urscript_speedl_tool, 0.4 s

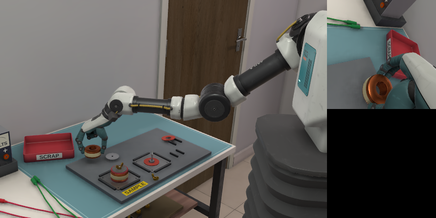R -215 656 1209, 0 100 0, -100 0 5, 50, tips 15 14 124, 24 79 125, 6 79 125, -10 43 56, -22 42 51. Base. Camera 719, 2 38 93, 100 -5 0

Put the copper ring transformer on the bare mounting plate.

speedl(in_tool([-0.013, -0.162, -0.033, -0.01, 0.00, -0.07]), a=5)
rq_move(161)
set_thumb([0.000, 0.000, 0.000])
set_index([0.000, 0.000, 0.000])
set_middle([0.000, 0.000, 0.000])
set_ring([0.000, 0.000, 0.000])
set_little([0.000, 0.000, 0.000])
set_base([0.000, 0.000, 0.000])
